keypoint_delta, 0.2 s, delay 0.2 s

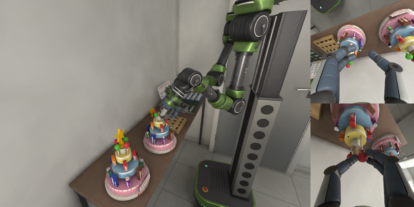R 29 420 816, -48 86 -16, 30 -1 -95, 16, tips 0 -17 145, 12 15 147, -12 16 146. L 44 382 636, -21 94 27, -79 0 -61, 27, tips 0 23 145, 12 -22 147, -12 -21 147. Base. Camera 1514, -2 42 91, 100 5 0

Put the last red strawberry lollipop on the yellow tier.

R500511500505500486496501514t500508497i500493498m500493498 L500500500504500503496500497t500499500i500500500m500500500 B500500500
